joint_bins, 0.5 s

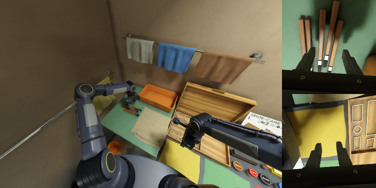R joints -14 6 4 133 -25 50 -37, 290 -165 167, 0 1 -100, 96 -29 0, 30. L joints 29 59 44 80 -64 68 -72, 558 239 48, 0 0 -100, 97 -26 0, 56. Torso joints 580. Base. Head 15 45. Camera 51 21 736, 68 18 -71, 26 -97 0

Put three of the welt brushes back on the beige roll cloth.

128 128 128 128 128 128 128 70 128 137 121 127 123 119 129 130 128 128 128 128 128 128
